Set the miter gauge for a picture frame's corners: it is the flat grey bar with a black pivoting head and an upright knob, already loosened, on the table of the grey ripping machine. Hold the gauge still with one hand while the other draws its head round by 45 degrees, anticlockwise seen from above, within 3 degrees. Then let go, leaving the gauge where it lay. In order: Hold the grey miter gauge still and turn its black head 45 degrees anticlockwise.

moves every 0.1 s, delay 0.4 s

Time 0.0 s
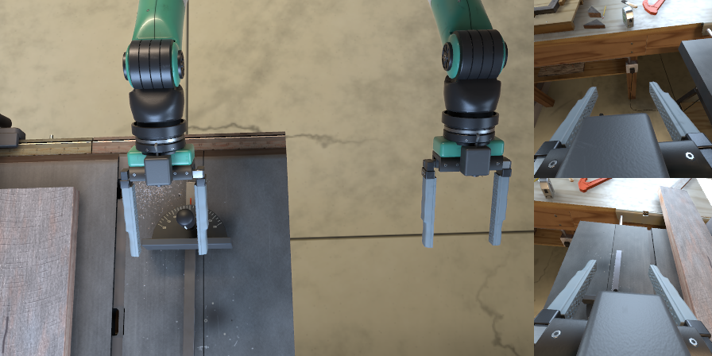C574 R465705284503554416400500497080e462685395 L565705287502554416400500497080e562685398

hold
B500501497
B499503488
B497506476
B496510464
B495514453
B494516442
B494518433
B493520426
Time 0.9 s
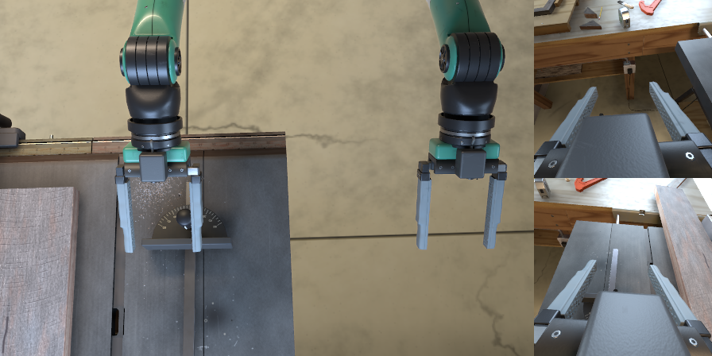C574 R461705287499554416400500501080e463685399 L561705285499554416400500502080e563685396

B493522422
B492523419
B493523417
B493523417
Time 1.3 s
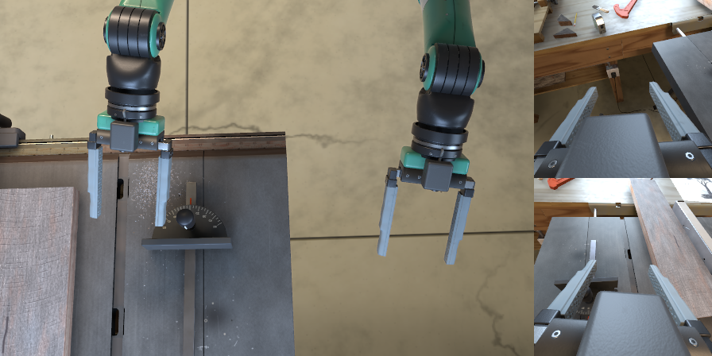C574 R443705302483554418402500521080e467685411 L541705281482554418402500521080e564685389

B493522420
B493521425
B493519432
B494517440
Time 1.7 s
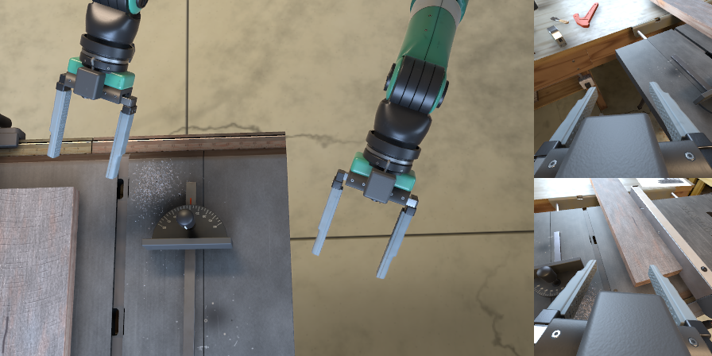C574 R429705321466554423408500540080e475685424 L520705280466554423409500541080e565685381

B495514449
B496511459
B497508471
B498505484
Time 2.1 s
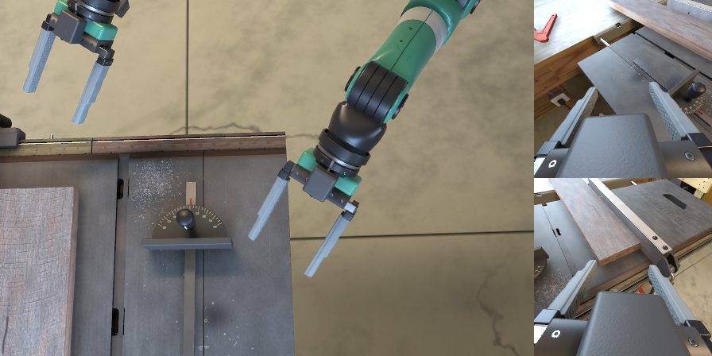C574 R418705343451554432419500558080e484685434 L499705284451554432419500559080e564685374

hold
hold
hold
hold
